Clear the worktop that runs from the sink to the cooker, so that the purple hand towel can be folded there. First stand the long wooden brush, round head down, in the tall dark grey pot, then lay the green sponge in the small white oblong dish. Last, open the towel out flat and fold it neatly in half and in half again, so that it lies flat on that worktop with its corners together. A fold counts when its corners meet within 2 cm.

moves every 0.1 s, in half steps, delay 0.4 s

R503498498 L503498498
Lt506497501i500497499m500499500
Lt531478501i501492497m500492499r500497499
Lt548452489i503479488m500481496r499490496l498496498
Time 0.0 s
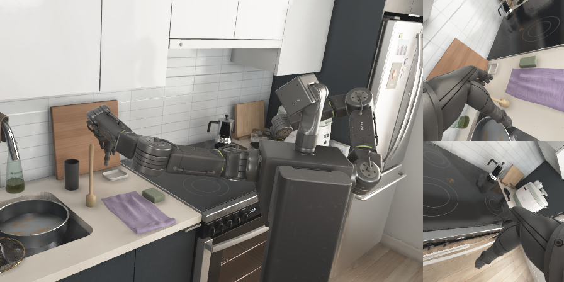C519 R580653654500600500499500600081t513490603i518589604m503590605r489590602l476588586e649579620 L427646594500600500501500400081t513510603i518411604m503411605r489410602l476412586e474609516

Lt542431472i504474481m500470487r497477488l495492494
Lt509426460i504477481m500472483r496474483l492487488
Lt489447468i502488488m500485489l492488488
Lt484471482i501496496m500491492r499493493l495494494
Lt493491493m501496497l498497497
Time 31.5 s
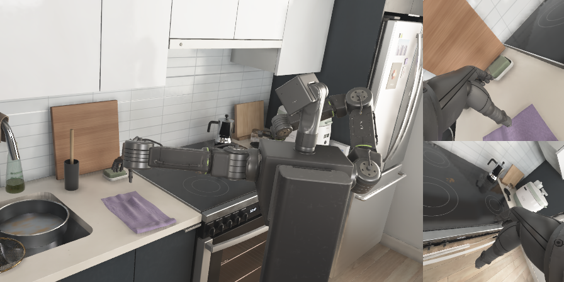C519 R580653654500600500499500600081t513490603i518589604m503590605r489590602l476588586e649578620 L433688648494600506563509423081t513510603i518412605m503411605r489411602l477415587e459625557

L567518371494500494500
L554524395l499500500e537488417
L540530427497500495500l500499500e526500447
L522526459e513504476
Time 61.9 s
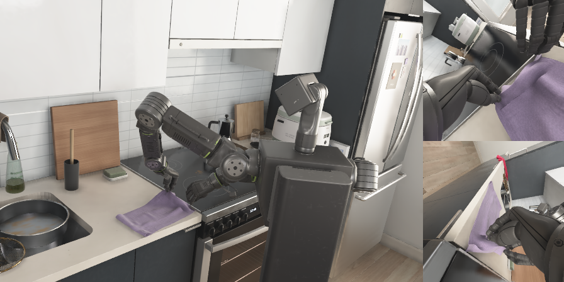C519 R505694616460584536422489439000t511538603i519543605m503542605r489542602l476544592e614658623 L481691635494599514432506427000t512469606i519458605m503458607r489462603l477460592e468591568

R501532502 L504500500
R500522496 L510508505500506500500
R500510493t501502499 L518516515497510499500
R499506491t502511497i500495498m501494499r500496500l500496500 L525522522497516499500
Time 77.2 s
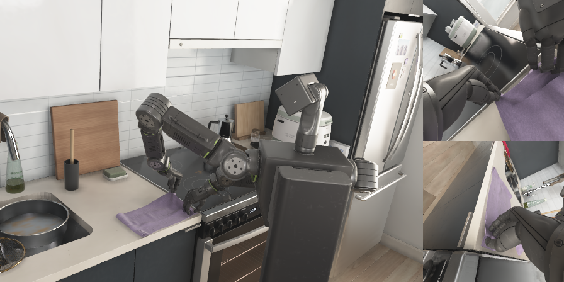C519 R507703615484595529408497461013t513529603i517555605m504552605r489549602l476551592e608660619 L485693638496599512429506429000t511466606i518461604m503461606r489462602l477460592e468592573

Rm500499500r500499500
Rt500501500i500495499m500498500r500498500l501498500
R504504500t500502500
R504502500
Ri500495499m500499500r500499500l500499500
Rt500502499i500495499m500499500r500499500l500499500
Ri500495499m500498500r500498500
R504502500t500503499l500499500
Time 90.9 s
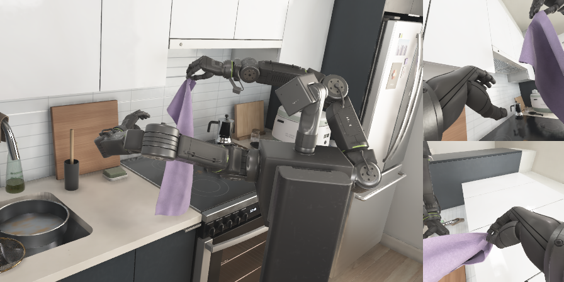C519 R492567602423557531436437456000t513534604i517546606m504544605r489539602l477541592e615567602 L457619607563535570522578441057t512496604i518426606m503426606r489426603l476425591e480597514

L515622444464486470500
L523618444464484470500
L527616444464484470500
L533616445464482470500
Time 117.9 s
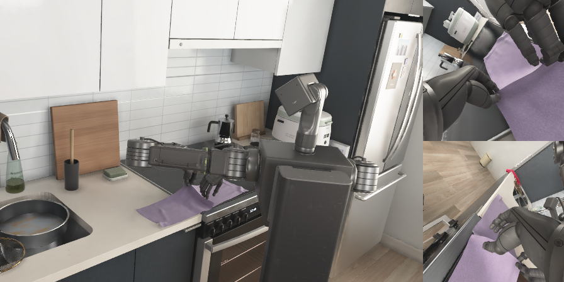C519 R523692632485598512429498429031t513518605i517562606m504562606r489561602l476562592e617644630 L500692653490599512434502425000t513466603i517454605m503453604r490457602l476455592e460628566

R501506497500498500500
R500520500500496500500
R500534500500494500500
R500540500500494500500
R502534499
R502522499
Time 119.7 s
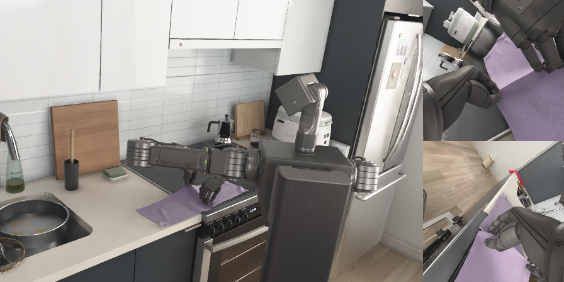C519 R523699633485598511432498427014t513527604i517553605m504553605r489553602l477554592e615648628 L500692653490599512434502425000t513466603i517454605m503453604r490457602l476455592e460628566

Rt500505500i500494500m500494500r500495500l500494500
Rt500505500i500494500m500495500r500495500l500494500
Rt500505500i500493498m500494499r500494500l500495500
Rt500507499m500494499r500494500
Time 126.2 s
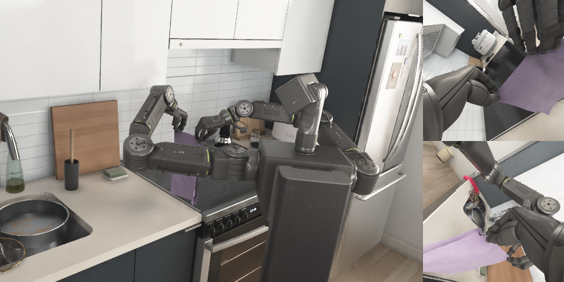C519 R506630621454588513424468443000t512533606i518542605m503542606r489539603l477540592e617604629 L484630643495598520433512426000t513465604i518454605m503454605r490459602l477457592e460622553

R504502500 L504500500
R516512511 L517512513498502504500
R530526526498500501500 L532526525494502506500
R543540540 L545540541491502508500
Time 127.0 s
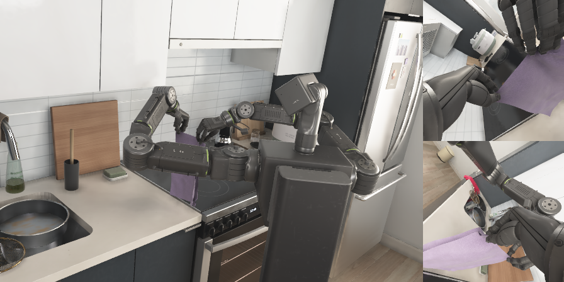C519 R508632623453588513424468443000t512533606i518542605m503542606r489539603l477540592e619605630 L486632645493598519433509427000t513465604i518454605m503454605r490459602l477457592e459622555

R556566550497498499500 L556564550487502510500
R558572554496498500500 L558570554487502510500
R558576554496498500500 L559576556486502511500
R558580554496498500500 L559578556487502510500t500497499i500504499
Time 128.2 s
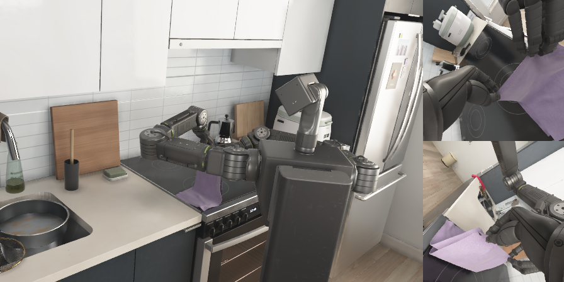C519 R534665648452588505426463443000t512533606i518542605m503542606r489538603l477540592e639634636 L512665670479598497431483430000t513465604i518454605m503455605r490459602l477457592e467628591

R558580554496500500500 L560580553489502513500
R557576552 L558576554489502513500t501492497
R554570551497500499500 L558570554490502515500
R553564550497500499500 L557564552492500514500
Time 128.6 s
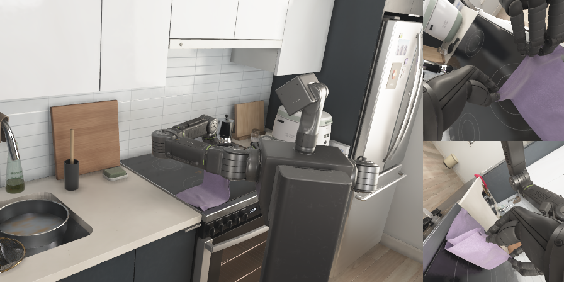C519 R543678658452588503427462444000t512533606i518542605m503542606r489538603l477540592e643643634 L521678679472595490432472432000t513465604i518454605m503455604r490459602l477457592e475631605

R552558548497500502500 L555558549493500516500
R549550543 L550550545494500513500
R542540535 L543540537496502512500
R529526522 L531524524
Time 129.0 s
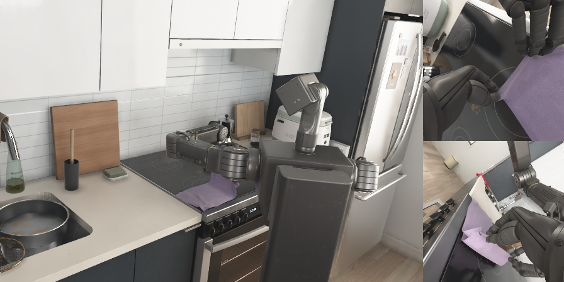C519 R551690666452588501427460445000t512533606i518542605m503542606r489538603l477540592e643651632 L529690688465592484434463435000t513465604i517454605m503455604r490459602l477457592e487636617

L516512511
L507502503501500502500t501494498i500505498
Lt500497499i500504499m500501500
Lt500498499i500503499
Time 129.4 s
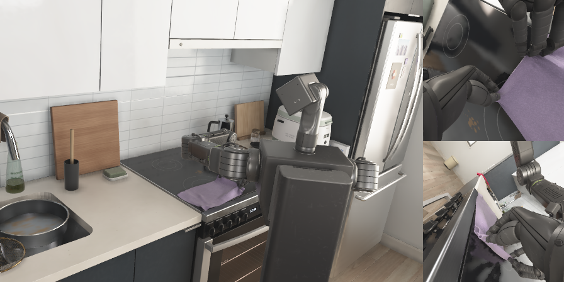C519 R559698674451587499428458445000t512533606i518542605m503542606r489538602l477540592e639654631 L537698695458589480436456437000t513465604i517454605m503455604r490459602l477457592e501640626

R502498499 Ll500501500
Lr500501500
hold
hold
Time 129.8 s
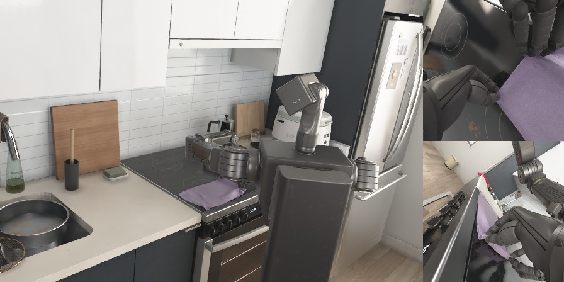C519 R560699674451587499427459445000t512533606i518542605m503542606r489538602l477540592e638654631 L538699696457588480437455437000t513465604i518454606m503455605r490459602l477457592e505640627

Rt502514496i499494498m501498499r500502500l500501500 Lt500498499i500501499m500499500r500498500l500498500
Rt501504498i499503500m500505500r500509500l498508501 Lt500504501i500496500m500494501r499492500l500494500
Rt501493499i500513501m500513500r499513500l499517500 Lt500511501i500490500m500489501r500487500l499486501
Rt501488499i499515500m500514500r500514500l500517500 Lt500513501i500489500m500489500r500486500l500485500
Rt501487499i500515499m500511500l501510499 Ll500490500
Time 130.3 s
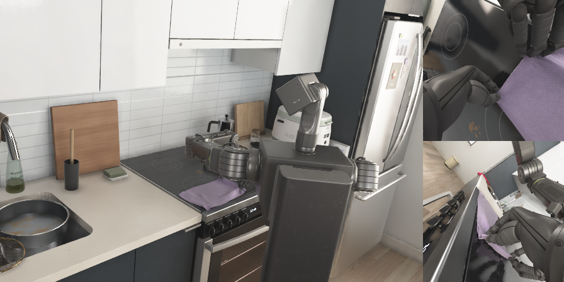C519 R560699675451587499427459445000t512533606i518542605m503542606r489538602l477540592e637654631 L538699696457588480437455437000t513466604i518454605m503455605r490460602l477458592e505640627

Rt500493500i500507499r501508500l501505499 Lr500494500l501494499
Lr500497500
Rl501502500
R507490500 L505490501
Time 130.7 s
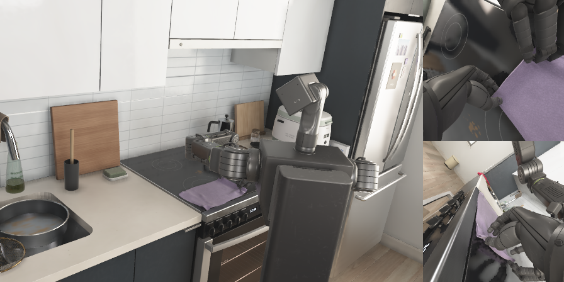C519 R560699675451587499427459445011t513528605i518551606m503553606r489550602l475554593e637654631 L538699696457588480437455437015t513474605i518446605m503446605r489448602l476446593e505640627

R514474508501502497500e505478509 L512474509502500499500e513480511
R516454511505504492500 L512454509507502496500e502468508
R513440506510508482500 L505440501515506491500e470460492
R508442498517516474500 L488444484523510491500e438466474
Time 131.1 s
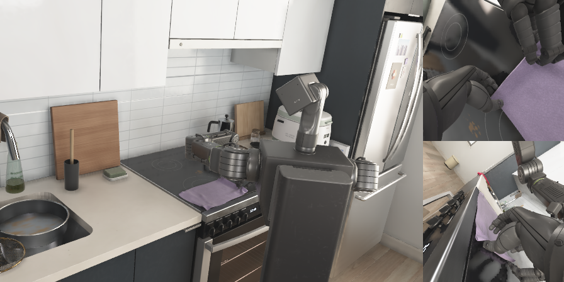C519 R560699675451587499427459445025t513521605i518558605m503558606r490558602l477560592e637654631 L538699696457588480437455437023t513479605i518443605m503443605r489442602l477440592e505640627

R504460488522524471500 L466462462526516501500
R501480483523530472500 L449482442528522511500
R500494484524534474500 L440496431527528519500
R497498488522536478500 L438504428523534523500
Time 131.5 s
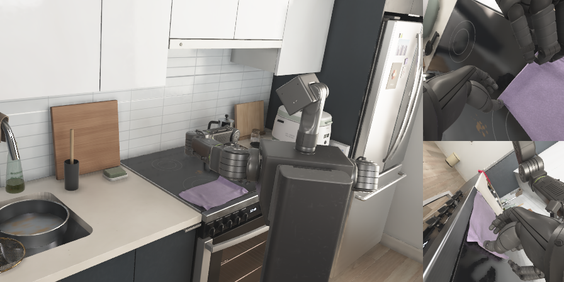C519 R562693677456590503424465446025t513521605i518558605m503558606r490558602l477560592e641650632 L539693698459590485435460436024t513479605i518443605m503443605r489442602l477440592e504636628

R493500492519536481500 L437506426520538525500
R491500496516534488500e502444508 L440504427514542524500
R487502498512532493500 L441504428510544524500
R487502501510532497500 L446504432503546521500
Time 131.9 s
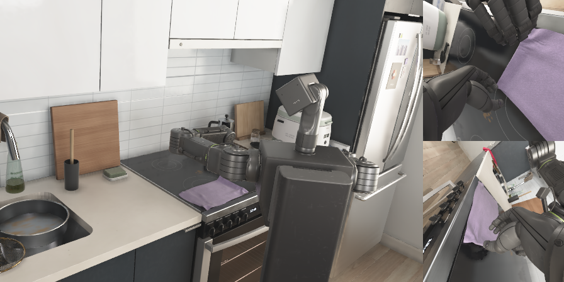C519 R562690676473594521411484456025t513521605i518558605m503558606r490558602l477560592e651642634 L531690691454589504429466439024t513479605i518443605m503443605r489442602l477440592e490633620

R484502505506532499500 L449504435500548519500
R484502508503534501500 L453504437495550515500
R482500509499534503500 L455502441493550511500
R480500510498536504500 L457502444491550508500
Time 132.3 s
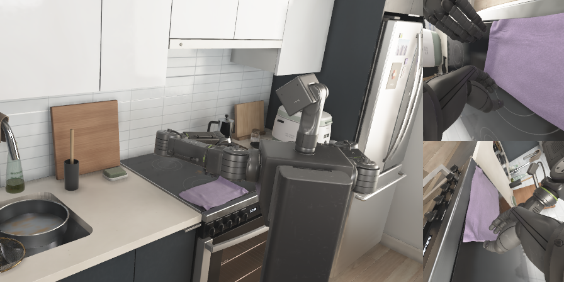C519 R561690676485593533404494473025t513521605i518558605m503558606r490558602l477560592e653633635 L521690680446581524421461453024t513479605i518443605m503443605r489442602l477440592e478632608

R480500510496538505500 L461500446490550506500
R480500510493538504500e466490502 L463500450488550503500
R477500509491540505500e466504502 L466500451486550499500
R480502510490542506500 L466500455484550496500
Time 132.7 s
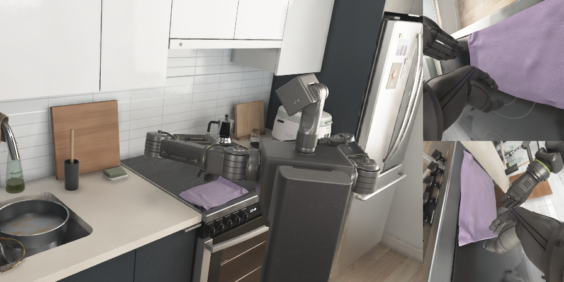C519 R558691678492593536401495491025t513521605i518558605m503558606r490558602l477560592e649626636 L513691671448577537415453476024t513479605i518443605m503443605r489442602l477440592e470631598

R477502509489544504500 L467500457483550494500
R480500510489544504500 L468500458483548491500
R479498508488546503500 L470498457484548489500
R480500510489546502500 L471498459483548487500
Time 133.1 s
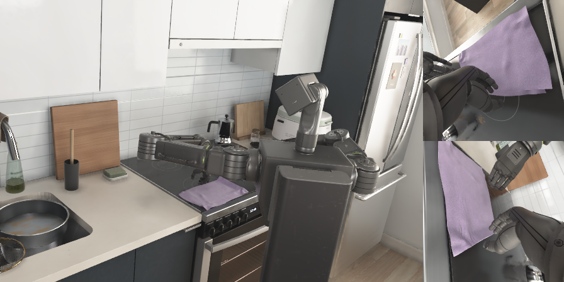C519 R555691679497594534401493512025t513521605i518558605m503558606r490558602l477560592e644623636 L507691663458579545413451503024t513479605i518443605m503443605r489442602l477440592e465629588

R479500508488548503500 L472498461484548484500
R481500507488548503500 L472500465484546484500
R483500506487548501500e456520493 L473500467483544482500
R484500505488542500500e456526493 L477500469485540483500
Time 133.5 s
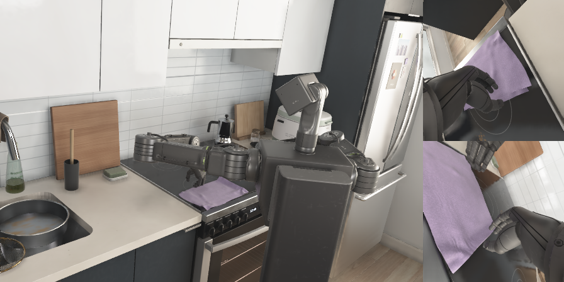C519 R551692681503596527407492536025t513521605i518558605m503558606r490558602l477560592e639625636 L502692657474585546415457531024t513479605i518443605m503443605r489442602l477440592e463629582

R488500503490536499500e461530493 L483498475489534486500
R492498502493524500500e475526494 L490498483493524488500
R497498499497514499500e484516496
R502498499500506500500 L500498496
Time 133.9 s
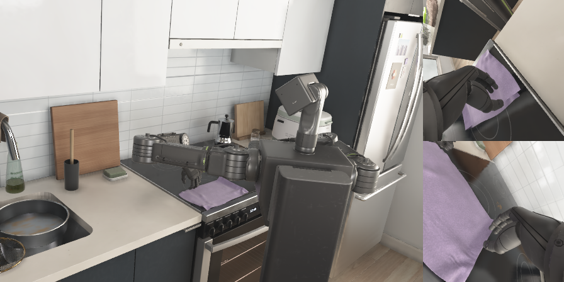C519 R548692682508598519420495560025t513521605i518558605m503558606r490558602l477560592e632628636 L498692651493590542423469555024t513479605i518443605m503442605r489442602l477440592e462629580

hold
hold
hold
L492508495505500497500
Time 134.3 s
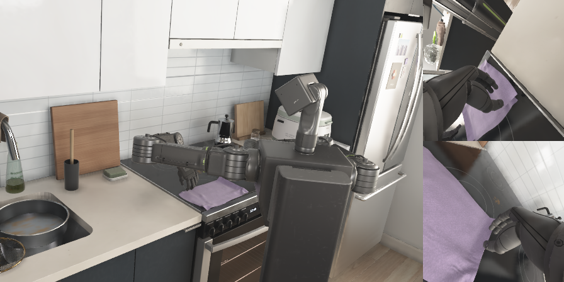C519 R546692683511598514429498570025t513521605i518558605m503558606r490558602l477560592e628632635 L496692649505592539429476566024t513479605i518443605m503442605r489442602l477440592e462629580

L483518494509502492500
L477528493513504490500
L477530493513504490500
L483528494511504491500
L490524495
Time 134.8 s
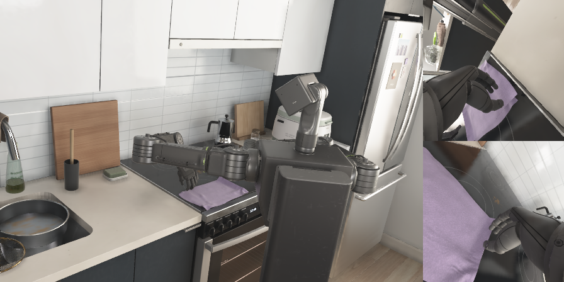C519 R547692683511598514429498570025t513521605i518558605m503558606r490558602l477560592e628632635 L496692649505592539429476566024t513479605i518443605m503442605r489442602l477440592e462629580

L495522496
L501520497
L500514500
L498508504
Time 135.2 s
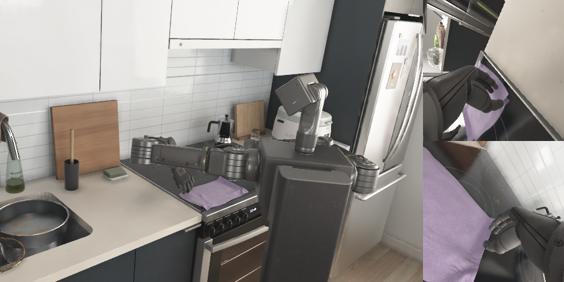C519 R546692683511598514429498570025t513521605i518558605m503558606r490558602l477560592e628632635 L493697648511589544429476566024t513479605i518443605m503442605r489442602l477440592e462630577

L496502505
L495500508
L493500509
L493498509i500499501
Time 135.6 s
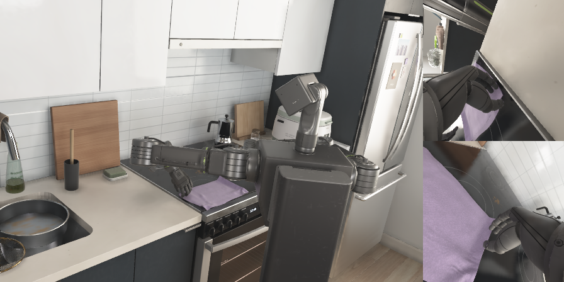C519 R547692683511598514429498570025t513521605i518558605m503558606r490558602l477560592e628632635 L492700648513588546429476566024t513479605i518443605m503442605r489442602l477440592e462631577

L496484505
L499470503i500498501
L502458499i500499500
L502454499
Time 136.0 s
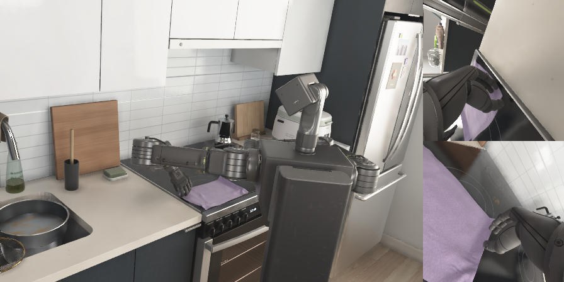C519 R547692683511598514429498570025t513521605i518558605m503558606r490558602l477560592e628632635 L491701649513588546429476566023t513479605i518443605m503442605r489442602l477440592e462631578

L502466496i500501500
hold
hold
hold
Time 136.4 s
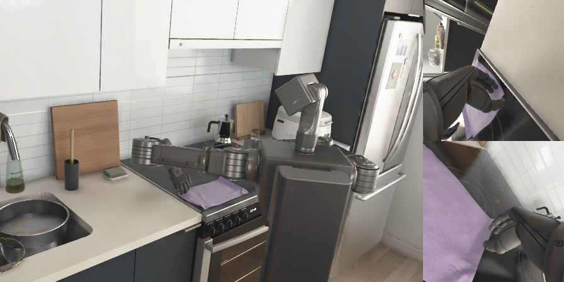C519 R546692683511598514429498570025t513521605i518558605m503558606r490558602l477560592e628632635 L490698650513588546429476566024t513479605i518442606m503442605r489442602l477440592e462630578

hold
L505500497497504495500t500505500i500495500m500495500r500495500l500495500
L507504496493508488500t500511500i500489500m500489500r500489500l500490500
L511508496487514482500t500515500i500485499m500485500r500486500l500485500e509504534
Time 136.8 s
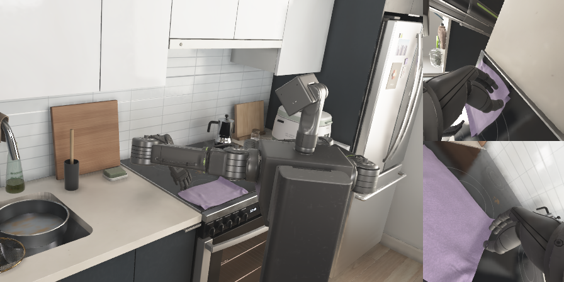C519 R547692683511598514429498570025t513521605i518558605m503558606r490558602l477560592e628632635 L490694650512588546429476566024t513479605i518443606m503443605r489442602l477440592e462630577

L513512495484516477500t500517500i500483499m500483500r500483500l500484498e512504544
L516514495482518474500t500514500i500487500m500487500r500487500l500489497e516488558
Re499502498 L516516492482518474500i500492500e521470567
Re499502498 L515512493485516479500e525456569
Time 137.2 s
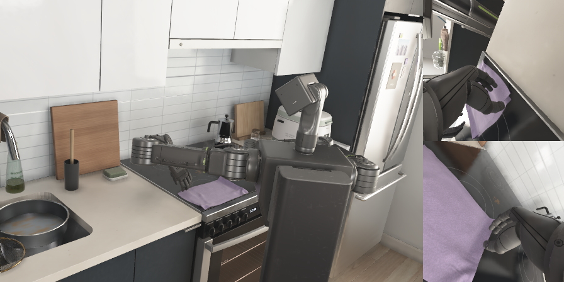C519 R547692683511598514429498570025t513521605i518558605m503558606r490558602l477560592e628632635 L491694650517589543430480568038t513486605i518435606m503435605r489435602l477433592e462630578

Re499502498 L506506494489512486500e525452562
L500500496493506492500e520464544
hold
R501498497
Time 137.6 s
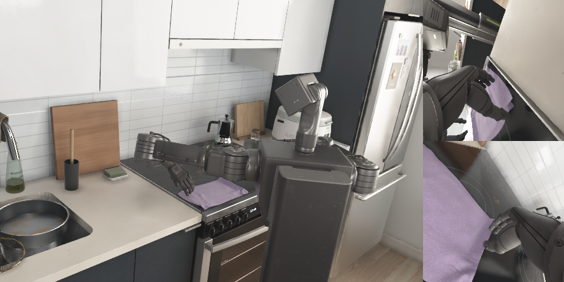C519 R546692683511598514429498570025t513521605i518558605m503558606r490558602l477560592e628632635 L494697649533589532435497576069t513502605i518420605m503420605r489420602l477421590e464629585

hold
L502500496
hold
hold
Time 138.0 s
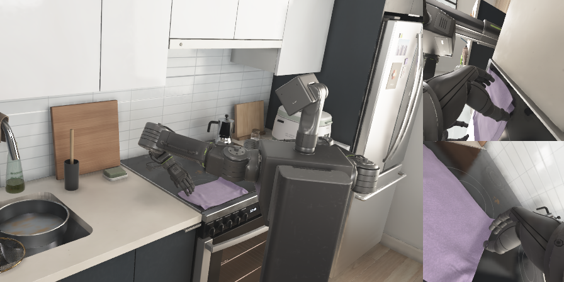C519 R547692683511598514429498570025t513521605i518558605m503558606r490558602l477560592e628632635 L494697649539588527438503579070t513502605i518419605m503420605r489420602l477421590e467622592

hold
L502508496
L502516496
Re499502498 L502524496e504520511
L501524497t500498500i500502500m500502500r500501500l500499500e503520512
L499518498500500500500t500497500m500501500e506518510
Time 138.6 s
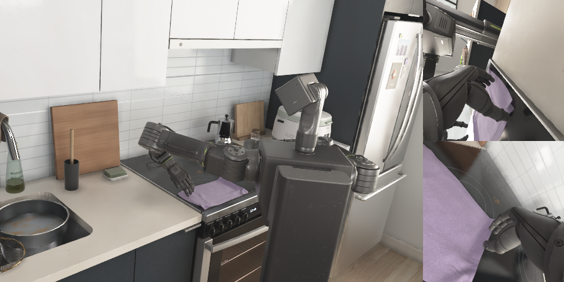C519 R546692683511598514429498570025t513521605i518558605m503558606r490558602l477560592e628632635 L494697649539588527438503579070t513502605i518419605m503420605r489420602l477421590e467622593

L498508501t500492501i500504501m500502500r500503500l500501501e503512510
Lt500497500i500503500m500503500
L499498503t500498500i500502500m500501500r500506500l500505502
L499498503t501494500i500504500m500502500
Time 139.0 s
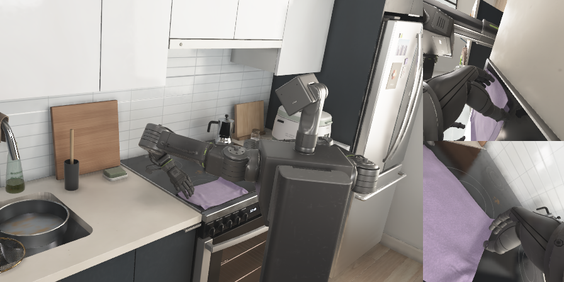C519 R546692683511598514429498570025t513521605i518558605m503558606r490558602l477560592e628632635 L494701648539588527438503579069t513502605i518420605m503420605r489420602l477421590e467624593

L498498504t501491500i500505500m500503500r500505500l500503501
Lt501491500i500505500m500504500l500502500
Lt501492500i500505500m500504500r500504500l500504500
Li500505500m500505500r500505500l500505500
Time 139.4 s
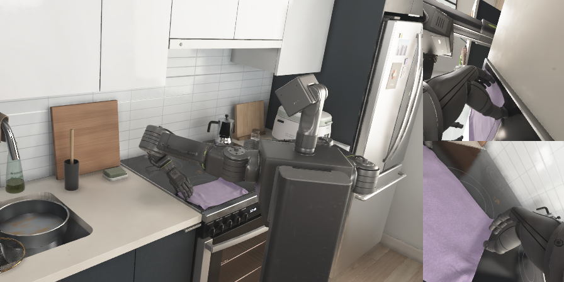C519 R546692683511598514429498570025t513521605i518558605m503558606r490558602l477560592e628632635 L494702649539588527438503579062t512497605i518423606m503423605r489423602l477423591e468625594

Lm500505500r500506500l500505500
Li500504500m500505500r500506500l500505500
Li500504500m500504500r500506500l500505500
Lm500503500l500504500
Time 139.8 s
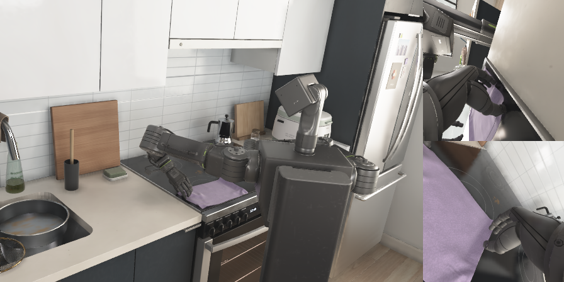C519 R546692683511598514429498570025t513521605i518558605m503558606r490558602l477560592e628632635 L493702650539588527438503579049t512489605i517429606m503426605r489429602l477428592e468626594

Li500503500m500503500r500504500l500504500
Lr500503500
L502492496e504492507
Re495496499 L502480496t500500499i501500500r500498500l500498500e505478509
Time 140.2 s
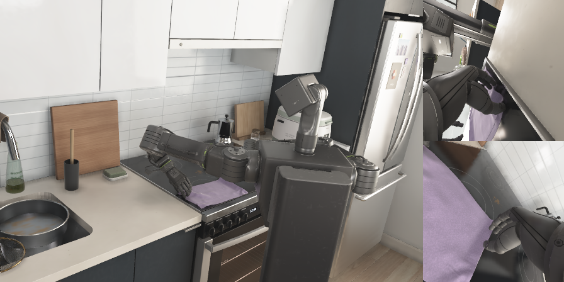C519 R546692683511598514429498570025t513521605i518558605m503558606r490558602l477560592e628632635 L493702649539588527438503579041t513486605i517433606m503432605r489436602l477434592e468626594

L504470495500498504500t500502500i501499500m500499500r500494500l500494500
L507464496502496511500t500502500i500498500m500498500r500493500l500493500
L510464494501490518500
L514466492504486526500e483486459
